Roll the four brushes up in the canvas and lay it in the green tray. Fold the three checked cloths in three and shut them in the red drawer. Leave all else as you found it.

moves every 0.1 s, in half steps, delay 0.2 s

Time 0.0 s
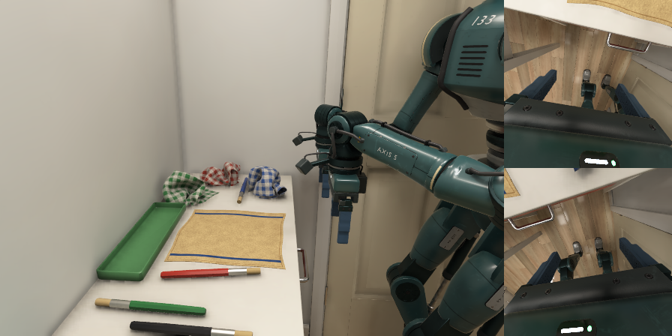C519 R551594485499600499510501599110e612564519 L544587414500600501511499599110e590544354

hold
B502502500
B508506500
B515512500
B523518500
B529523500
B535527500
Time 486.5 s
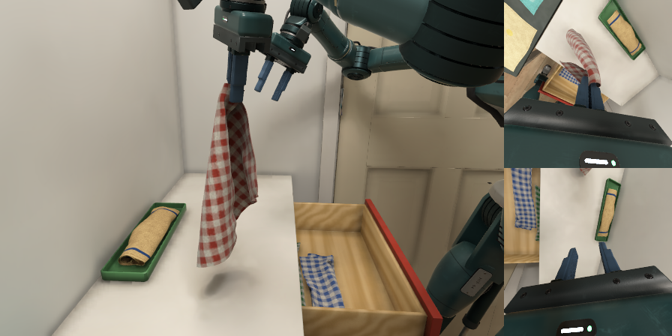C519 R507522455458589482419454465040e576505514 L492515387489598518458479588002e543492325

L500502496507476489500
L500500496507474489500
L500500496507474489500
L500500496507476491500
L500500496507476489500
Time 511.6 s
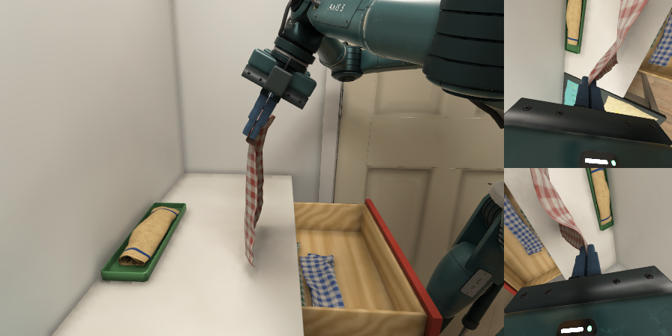C519 R503531441453588506412453510002e564505499 L497531393453588505588547490002e545495319

hold
hold
hold
hold
hold
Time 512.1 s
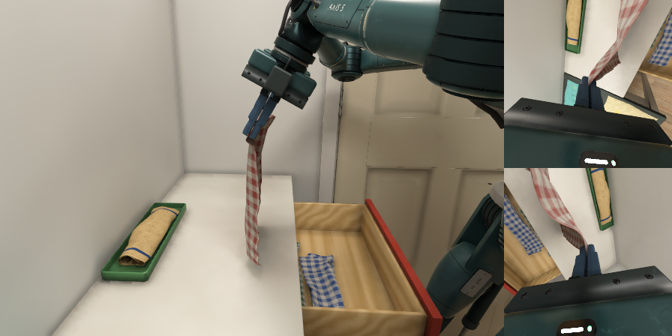C519 R503531441453588506412453510002e564505499 L497531393453588505588547490002e545495319

hold
hold
hold
hold
hold
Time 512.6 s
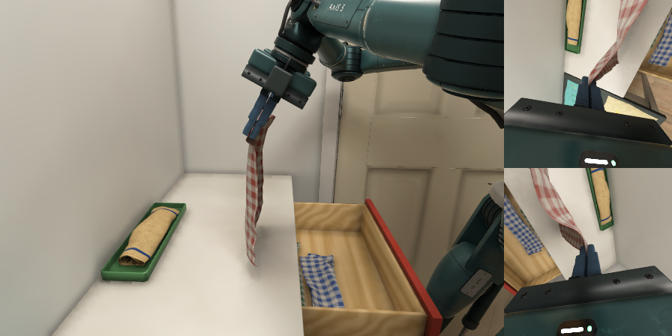C519 R503531441453588506412453510002e564505499 L497531393453588505588547490002e545495319

hold
hold
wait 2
R508500501 L506500499
R518500502500500502500 L514500499
R526500500 L526500500500500502500
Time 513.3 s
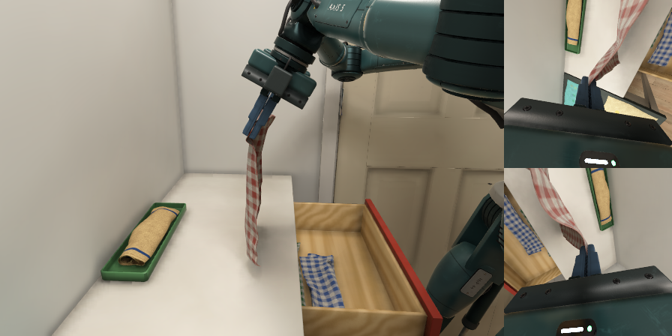C519 R503531441453588506412453510002e564505499 L497531393453588505588547490002e545495319

R534500501 L534500501
R538500502 L538500500
R540500502500500502500 L542500498
R540502502 L542502498
R542504502 L542504500
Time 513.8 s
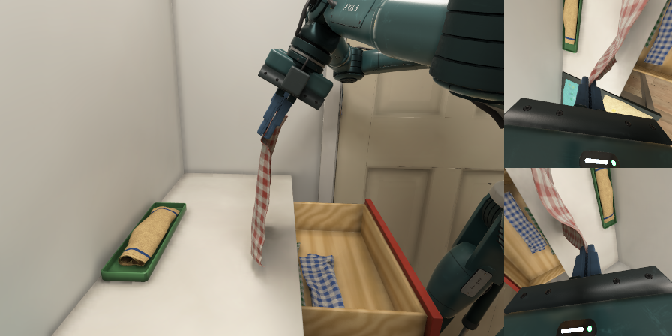C519 R510531442452588505413452510002e567506503 L504531393452588505587548491002e546495317

R542506500 L542504500
R540506500500500498500e509496513 L540504500
R540506500e509484515 L542506500500500498500
R542508500500500498500e509480515 L542508500
R542510500e509488513 L540510500498500498500e500498498
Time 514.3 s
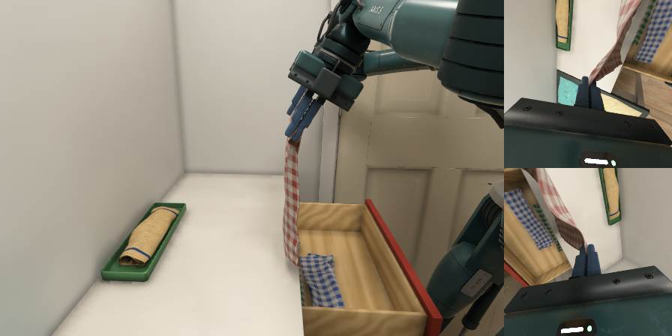C519 R522532442452587505413452510002e570507507 L516532392452588505587548491002e547496315

R538510498500500498500 L540512500
R536514499500500496500 L538512502500502496500
R532518499e507494511 L534516499
R526522498498500496500e507490509 L528522499500500496500
R520526500499500494500e507498509 L522528500499500494500
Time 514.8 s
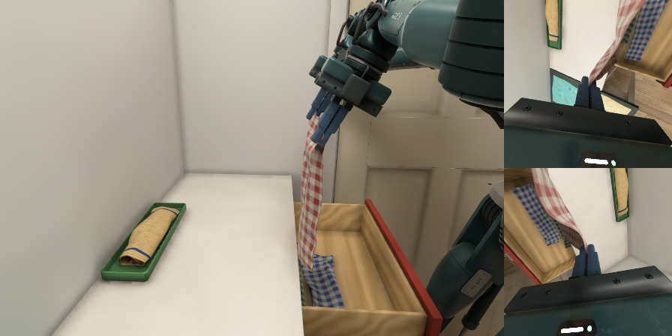C519 R533535442454588506412453510002e572505510 L527535392454589505588546490002e547496315

R512530499499500494500 L516532500499500494500
R504532500499500494500 L508532499499500494500
R496530502 L498530500
R486526501500498496500 L490526501500500496500
R478524502500498496500 L482524502501500494500
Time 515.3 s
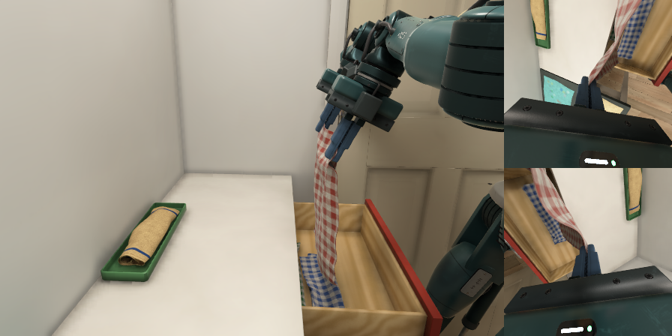C519 R538542442458591505410458511002e574505512 L533542392459591504590542490002e547500315

R472520503500500496500 L474520502498500496500
R465514505 L468514503498500498500
R463510505500500498500 L463510505
R461508504 L459508504
R459506506500500502500 L459506504
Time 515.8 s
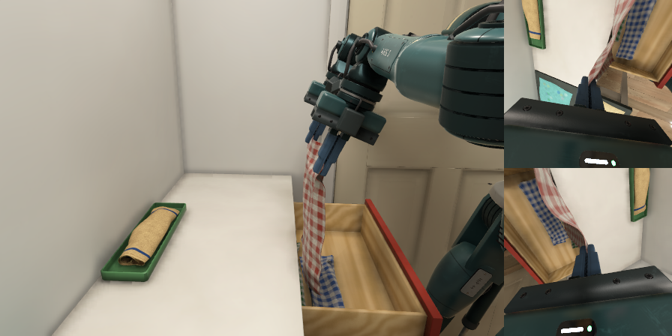C519 R531548443462592505408461510002e573508511 L527548393462592503592538490002e547503315

R457506506 L459506504
R459506504 L459506504502500502500
R459506504500500502500 L459508504
R459508506 L459510504
R461512506 L459512504
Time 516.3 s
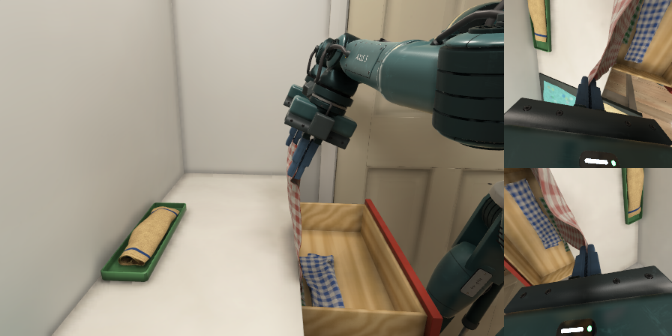C519 R520550444462592504408461510002e572508509 L516550394462592503592538490002e547504317

R461514504 L461512504
R461514504 L462514502
R461516504 L462516502
R463518505 L463520505
R465520505 L465520505e494498516
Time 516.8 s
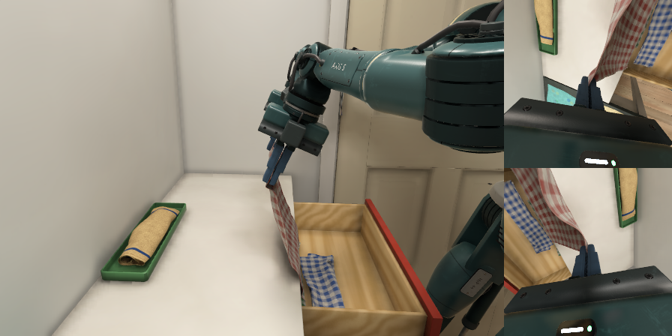C519 R509554445461592504409461511002e570510506 L505553395461592504592539490002e546505320

R465522505 L466522503e494498516
R466522503 L466522503e496508516
R467524505 L468526503
R469526505 L470526503
R470528503 L470528503
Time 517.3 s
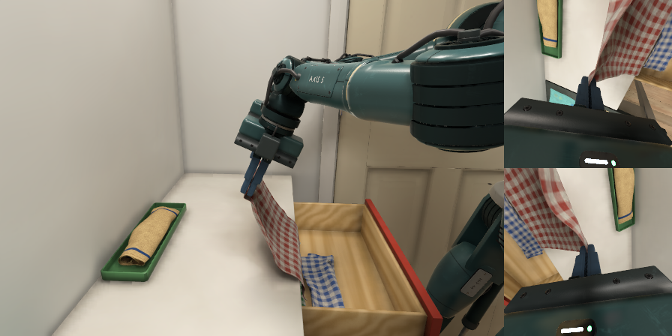C519 R499559446461592504409461511002e567512502 L495559396461592504592539490002e545507324

R470528503 L470528503
R472526503 L472526503
R474522503 L474524503
R480516502 L480518500
R488512503 L488512501
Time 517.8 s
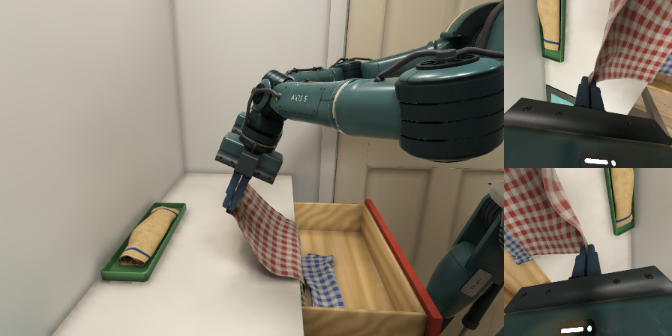C519 R490567447461592504409461511002e565514497 L486567397461592504592539491002e544510329

R494506501 L494504499
hold
L500500500
hold
L500500500498502500500
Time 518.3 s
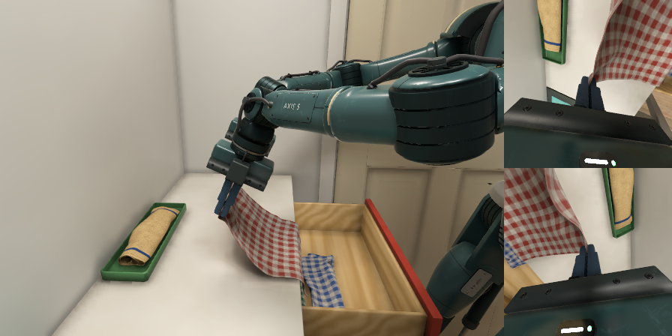C519 R487570448461592504409461511002e564515495 L483570397461592504592539491002e544512331

hold
L500500500500500500500
hold
L500500500
hold
L498500500
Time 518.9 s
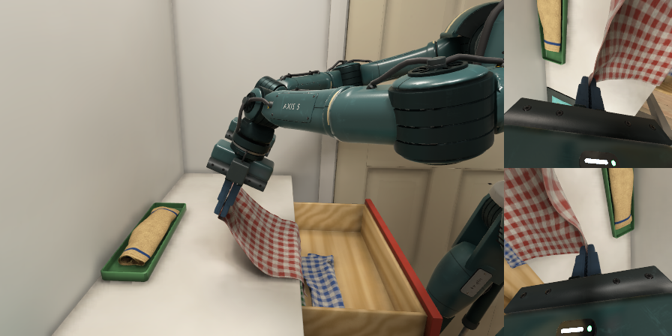C519 R487570448461592504409461511002e564515495 L483570397461592504592539490002e544512331

R496500502 L496500500
R492500501 L492500499
R490500501 L490500501
R490500501 L490500503
R488500501 L488500503
R488500501 L488500501
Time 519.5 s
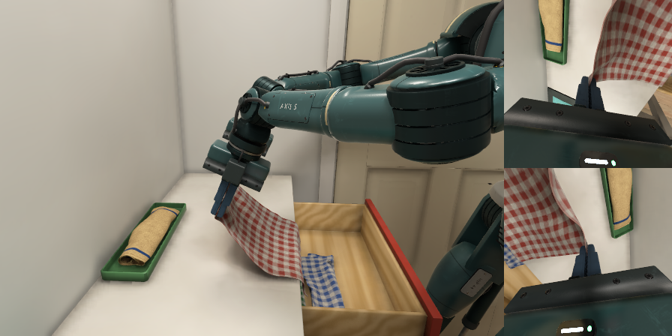C519 R485570448461592504409461511002e564515494 L481570397461592504592539490002e544512332

R490500501 L490500501
R492500501 L492500501
R494500499 L494500501
R496500500
hold
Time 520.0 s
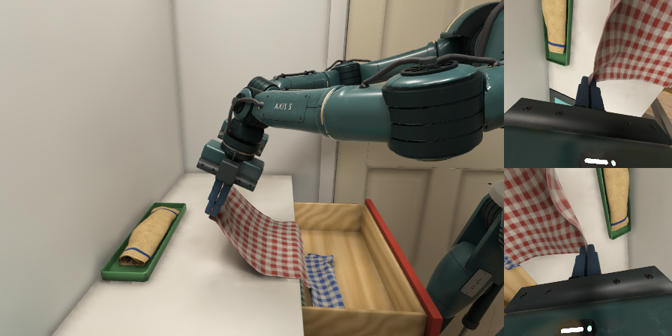C519 R482570448461592504409461511002e563515492 L478570398461592504592539490002e543512334

hold
hold
hold
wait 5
R498500502 L496500500
R496500502 L494500499
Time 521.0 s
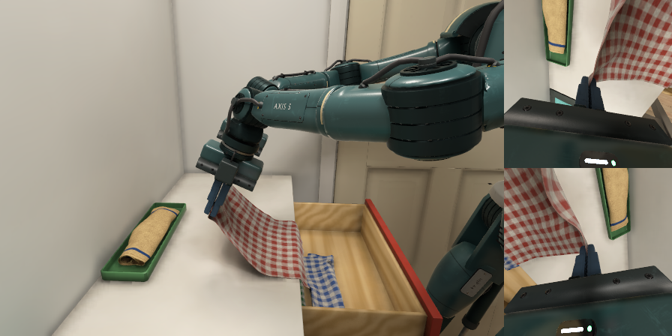C519 R482570448461592504409460511002e563515492 L478570398461592504592539490002e543512335

R492498501 L494500501
R490498501 L492498501
R490500499 L490498501
R490500499 L492500501
R492500501 L494500501
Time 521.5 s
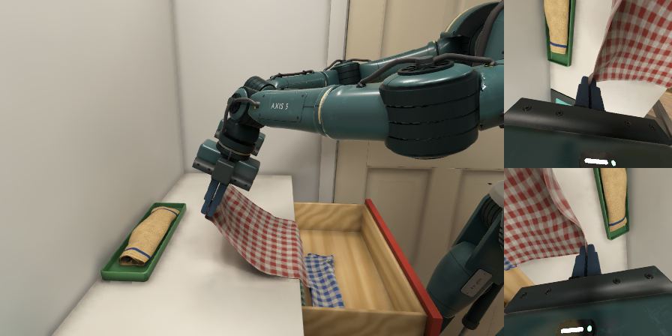C519 R480570448461592504409461511002e562515491 L476570398461592504592539490002e543511336

L496500502
R498500500
hold
hold
hold
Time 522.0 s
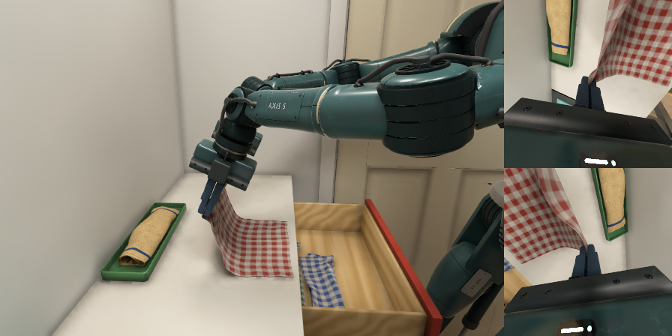C519 R479570448461592504409460511002e561515489 L475570398461592504592539490002e543511337

hold
hold
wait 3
R506496501 L504496498
R512494499 L512494497
R520490498 L520490498
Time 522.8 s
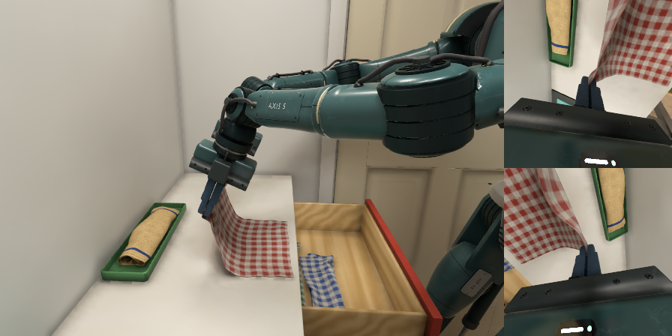C519 R479570448461592504409460511002e561515489 L475570398461592504592539490002e543511337

R526488498 L526486497
R530486497 L530484497
R533484495 L534484497
R535486495 L534486497
R535488495 L534488497e502490480
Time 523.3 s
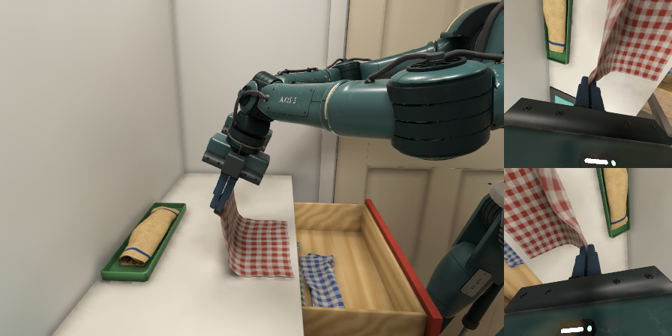C519 R486566448460592504409460511002e564514494 L482566397461592504591539490002e544511332

R535490495 L534490497e502488480
R535492495500500498500 L537492495
R537494495 L536494497500500498500
R537496495 L536494497
R537498495500500498500 L536496497
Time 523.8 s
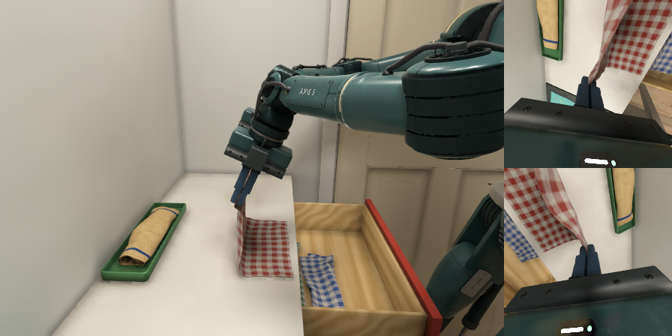C519 R496563447461592504409461511002e566514499 L492563396461592504591539490002e545509326

R535500495 L537500495498500498500
R535504495 L537504495
R534508497 L534508497500500498500
R534512497 L534512497
R533514495 L533514495
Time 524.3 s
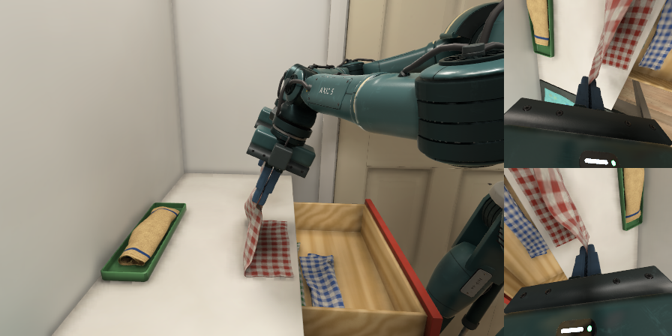C519 R506563445462592504408462511002e569515503 L502563395462593503592538490002e546509322

R530518497 L530518497
R530520497 L532520497
R530522497 L533520495
R531522495e509504509 L531520495
R531520495 L530522497
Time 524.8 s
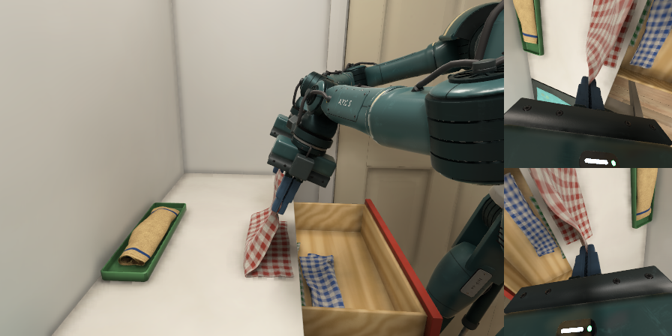C519 R515568444462592504408462511002e573518506 L511568394462593503592538490002e548512319

R530520497 L532522499
R530522497 L530522497
R530524497 L530522497
R528524497 L528522497
R528524497 L528524497
